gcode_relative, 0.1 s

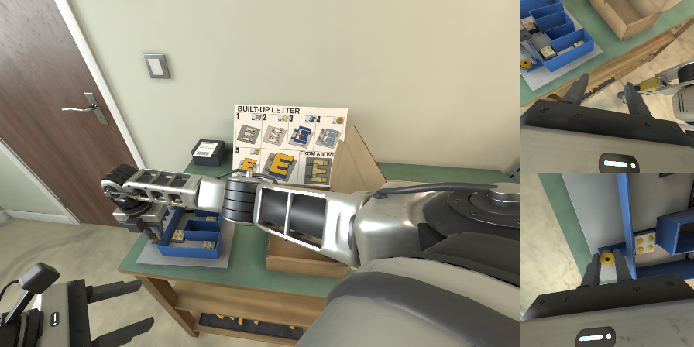R 547 -22 34, 0 0 -100, -68 -74 0, 24. L 329 36 139, 0 -76 -65, -100 0 0, 64. Base. Head -39 39. Camera 106 -54 526, 60 -49 -63, -63 -77 0

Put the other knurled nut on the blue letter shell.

T1 G91 G1 X0.1 Y0.0 Z-1.4 A0.0 B0.0 C0.0 S0.0
